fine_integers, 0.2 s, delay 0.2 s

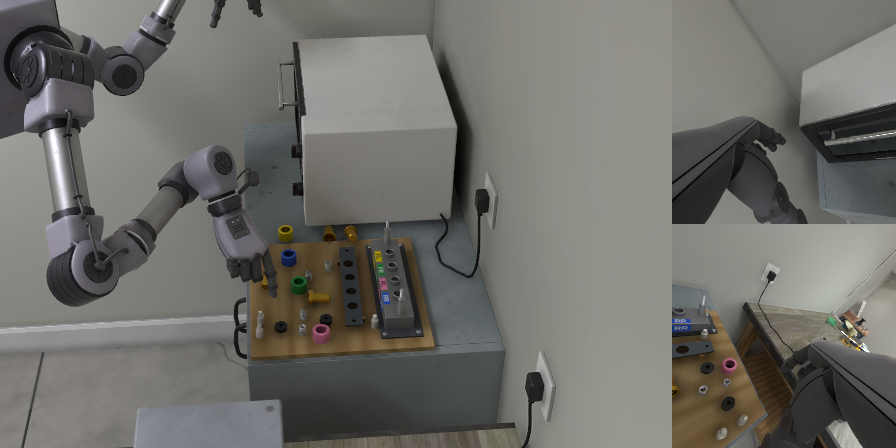R 257 -473 151, 0 0 -100, 0 -100 0, 66, tips 15 -10 124, 25 99 126, 5 43 74, -11 40 67, -27 38 60. L 616 192 328, 0 0 -100, -100 0 0, 96, tips 15 12 123, 26 -105 124, 5 -106 125, -16 -106 122, -40 -102 103. Base. Camera -442 -1766 1354, 45 66 -59, 82 -57 0
25686,-47335,15078,31376,-35,13,6577,1518,-983,12356,2524,9861,12559,500,4327,7436,-1130,4015,6656,-2707,3777,5976,61650,19180,32753,22214,-22214,3,9600,1502,1196,12309,2592,-10542,12444,500,-10618,12530,-1612,-10633,12168,-3972,-10202,10319,0,0,0

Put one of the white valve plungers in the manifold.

25734,-47293,14024,31377,-29,15,4167,1526,726,12434,2353,8012,12555,500,4304,7430,-1133,3944,6719,-2680,3783,5968,61648,19186,32754,22215,-22214,2,9600,1500,1196,12309,2592,-10542,12444,500,-10618,12530,-1612,-10633,12168,-3972,-10201,10319,-9,2,1
